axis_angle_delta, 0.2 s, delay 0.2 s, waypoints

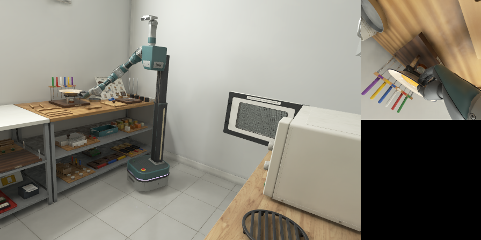R 576 -470 949, 57 -78 27, 12 -24 -96, 4, tips 16 50 121, 21 68 124, 4 69 125, -13 65 121, -27 66 109. Base. Camera 1181 1940 1368, -61 -75 -26, -79 60 10

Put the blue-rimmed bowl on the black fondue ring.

position: -0.1 0.2 -0.2; rotation: -0.75 -0.66 0.04 0.4; gripper: 1.2; thumb: 0.0 -0.6 0.0; index: 0.0 0.6 0.1; middle: 0.0 0.6 0.0; ring: 0.0 0.6 0.0; little: 0.0 0.6 0.0
base: 0.0 0.1 0.1
